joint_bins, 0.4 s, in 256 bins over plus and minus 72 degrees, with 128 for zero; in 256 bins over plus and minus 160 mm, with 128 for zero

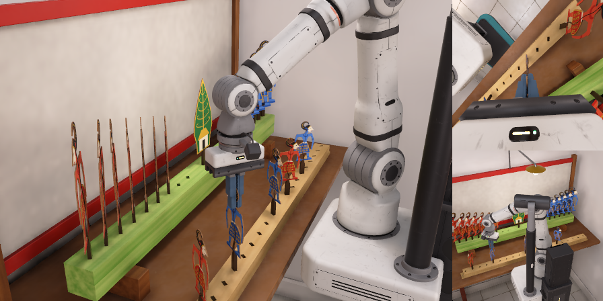R joints -54 3 122 0 55 -89, 280 310 1009, -1 0 -100, 60 80 -1, 2. Torso joints 447. Base. Camera -90 1073 1468, 42 -82 -38, -89 -46 0

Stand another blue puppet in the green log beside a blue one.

128 126 125 128 133 128 0 128 128 128 128
